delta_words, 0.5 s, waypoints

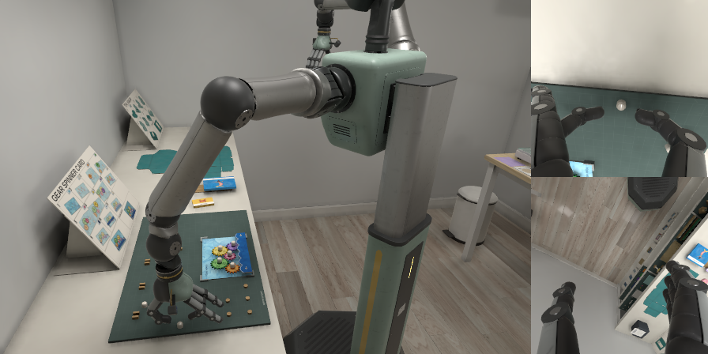R 264 256 1740, 0 100 0, -72 0 -69, 126, tips 0 -75 145, 23 74 147, 0 74 147, -23 74 147. L -205 713 669, 7 100 1, -99 7 -15, 40, tips 0 30 129, 23 -97 134, 0 -28 131, -23 -103 129. Base. Camera 744, 1 42 91, 100 -1 0

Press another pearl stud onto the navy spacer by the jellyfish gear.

R right 0 tipaway 0 L left 1 down 9 away 2 close 16t500493501i500495495m500510500r500500500 B500500500
